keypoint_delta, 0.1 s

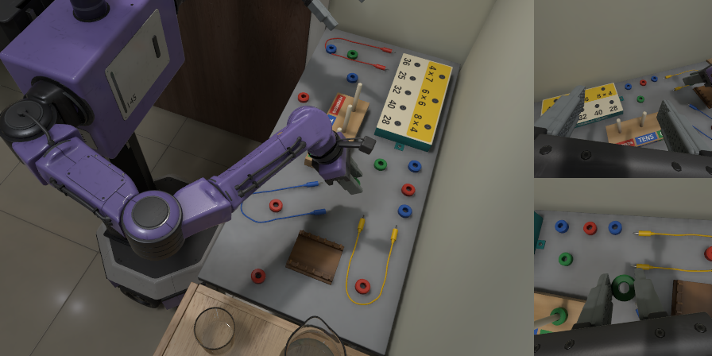R 203 838 517, 56 83 -6, -11 0 -99, 31. L 184 640 842, 68 48 -55, -69 18 -70, 94. Camera 974, 1 85 53, 100 -1 0

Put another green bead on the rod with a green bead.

R493480558496499501505499521 L500500500
